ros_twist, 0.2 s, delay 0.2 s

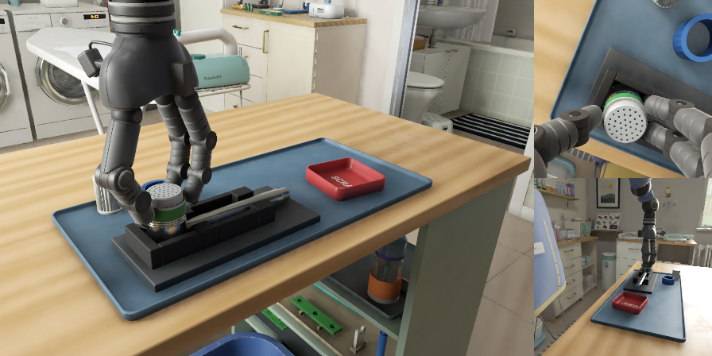R 573 178 84, 0 -3 -100, 14 -99 2, 41, tips 0 -32 177, 15 31 178, -15 32 178. Camera 208 477 321, 54 -73 -42, -80 -60 2

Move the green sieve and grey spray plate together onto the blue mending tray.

twist: {linear: {x: 0.004, y: 0.000, z: 0.006}, angular: {x: 0.00, y: 0.00, z: 0.00}}
gripper: {position: 0.024}
thumb: {thumb_x: 0.000, thumb_y: 0.034, thumb_z: -0.005}
index: {index_x: 0.000, index_y: -0.029, index_z: -0.012}
middle: {middle_x: 0.000, middle_y: -0.017, middle_z: -0.011}
